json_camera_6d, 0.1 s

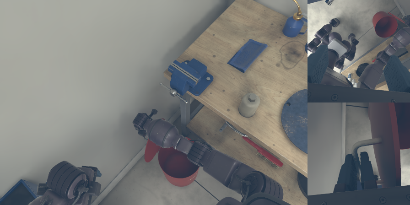R -39 165 1568, 15 40 90, 89 33 -30, 10. L -184 259 798, 11 45 88, 12 -89 44, 94. Camera 2023, -11 -45 -89
{"right": {"position": [-0.039, 0.165, 1.568], "rotation": [0.422, -0.855, 0.303, 0.894, 0.335, -0.299], "gripper": 0.010}, "left": {"position": [-0.184, 0.259, 0.798], "rotation": [-0.986, -0.061, 0.155, 0.124, -0.889, 0.440], "gripper": 0.094}}

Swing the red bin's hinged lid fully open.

{"right": {"position": [-0.041, 0.166, 1.568], "rotation": [0.416, -0.854, 0.313, 0.898, 0.331, -0.291], "gripper": 0.023}, "left": {"position": [-0.184, 0.259, 0.798], "rotation": [-0.986, -0.061, 0.155, 0.124, -0.889, 0.440], "gripper": 0.094}}
